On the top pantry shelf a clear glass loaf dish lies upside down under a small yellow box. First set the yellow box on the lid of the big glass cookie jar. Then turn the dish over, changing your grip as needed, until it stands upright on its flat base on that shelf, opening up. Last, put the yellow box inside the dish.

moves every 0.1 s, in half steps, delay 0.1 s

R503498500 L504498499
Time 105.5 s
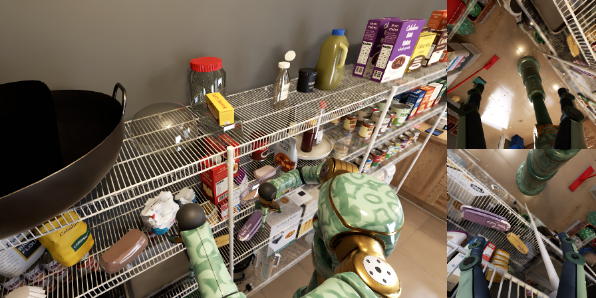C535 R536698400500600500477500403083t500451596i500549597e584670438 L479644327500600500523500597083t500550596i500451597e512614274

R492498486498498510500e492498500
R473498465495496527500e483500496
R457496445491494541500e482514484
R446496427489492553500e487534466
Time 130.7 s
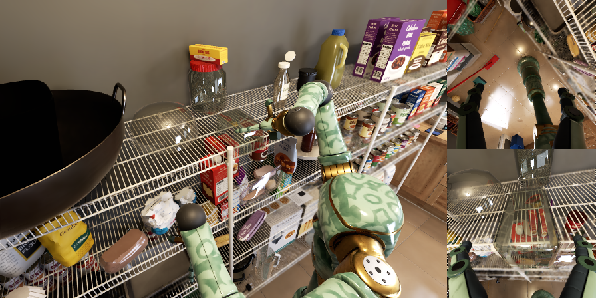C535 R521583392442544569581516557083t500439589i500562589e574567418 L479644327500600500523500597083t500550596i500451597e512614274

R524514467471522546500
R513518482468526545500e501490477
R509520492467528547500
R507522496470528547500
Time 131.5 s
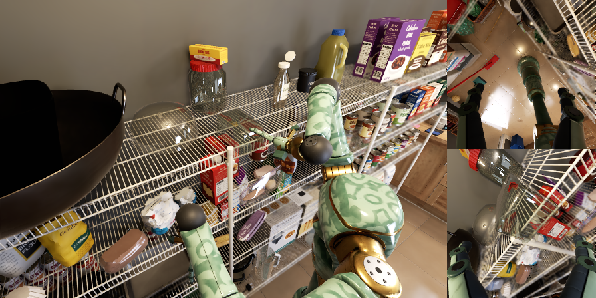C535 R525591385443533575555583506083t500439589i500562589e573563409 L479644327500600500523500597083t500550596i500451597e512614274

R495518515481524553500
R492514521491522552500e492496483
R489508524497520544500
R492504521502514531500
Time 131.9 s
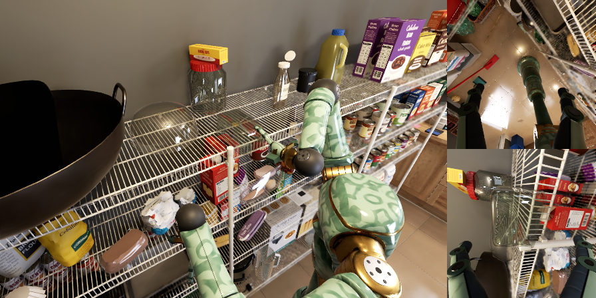C535 R523595388445522581523597489083t500439589i500562589e572563407 L479644327500600500523500597083t500550596i500451597e512614274

R498502513501506516500
hold
R504498502
hold
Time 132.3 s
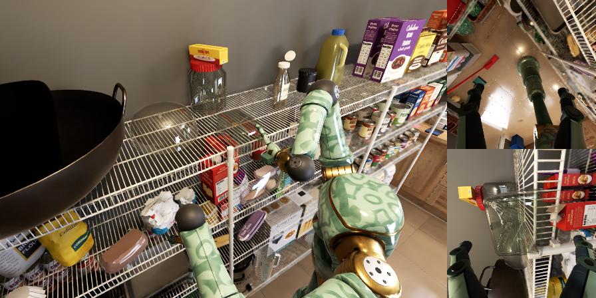C535 R521595391448514584508599488083t500439589i500562589e570563406 L479644327500600500523500597083t500550596i500451597e512614274

R503498506504500502500
R496500517508502506500
R492502527512502510500
R487502533517500512500
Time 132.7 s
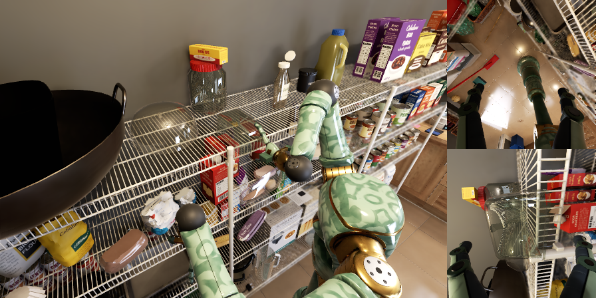C535 R520595394448507585504600494083t500439589i500562589e570563406 L479644327500600500523500597083t500550596i500451597e512614274

R486500535517500509500
R490500528512500508500
R495500518508500506500
hold
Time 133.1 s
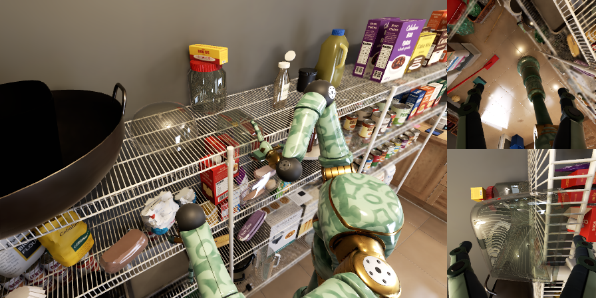C535 R517595399448496585498600504083t500439589i500562589e569564408 L479644327500600500523500597083t500550596i500451597e512614274

hold
Rt500503503i500496503
Rt500504503i500495503
Rt500504503i500495503
Rt500505503i500495503
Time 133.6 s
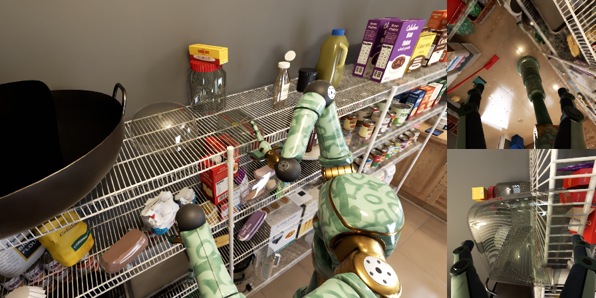C535 R517595399448495585498600505083t500441591i500559591e568564408 L479644327500600500523500597083t500550596i500451597e512614274

Rt500504503i500496503
Rt500504503i500496503
Rt500499499i500495503
Ri500494503
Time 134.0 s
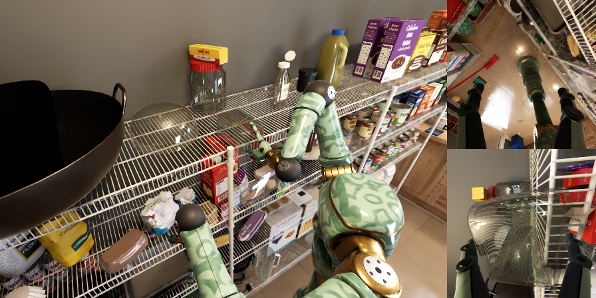C535 R517595399448495585498600505083t500445594i500554594e568564408 L479644327500600500523500597083t500550596i500451597e512614274

Ri500493502
hold
Ri500494500
Ri500495500
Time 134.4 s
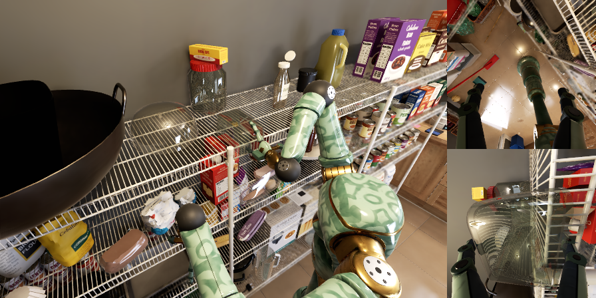C535 R517595400448495585498600505083t500444592i500545597e568564408 L479644327500600500523500597083t500550596i500451597e512614274

Ri500495500
Ri500495500
Ri500495500
Ri500496500
Ri500495500
Ri500495500
Ri500495500
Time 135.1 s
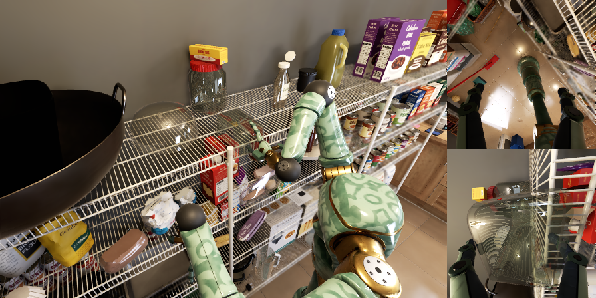C535 R517595399448495585498600505080t500444592i500535597e568564408 L479644327500600500523500597083t500550596i500451597e512614274

Ri500495500
Ri500495500
Ri500495500
Ri500495500
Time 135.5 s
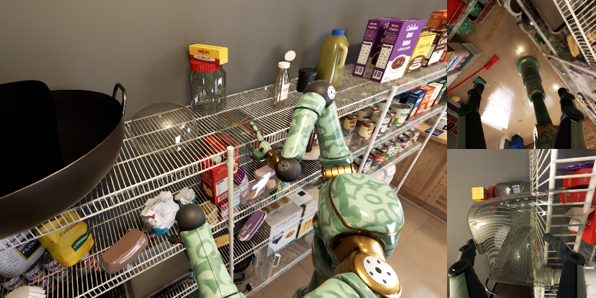C535 R517595399448495585498600505075t500444592i500530597e568564408 L479644327500600500523500597083t500550596i500451597e512614274

Ri500495500
Ri500495500
Ri500495500
Rt500507504
Rt500523507i500483496
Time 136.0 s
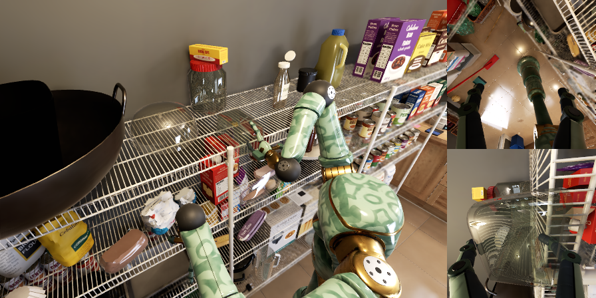C535 R517595399448495585498600505070t500444592i500525597e568564408 L479644327500600500523500597083t500550596i500451597e512614274

Rt500535505i500468486
Rt500544499i500459472
Ri500463476
R504496502t500538498i500470485
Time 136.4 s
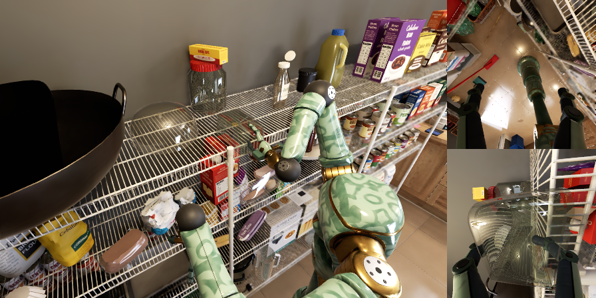C535 R517595400448494585497600505048t500456596i500515592e568564408 L479644327500600500523500597083t500550596i500451597e512614274

R506490500496500498500i500477494
R506482500494500497500i500478495
R504476502494500497500t500535498i500473490
R504478502494500497500t500533499i500468486
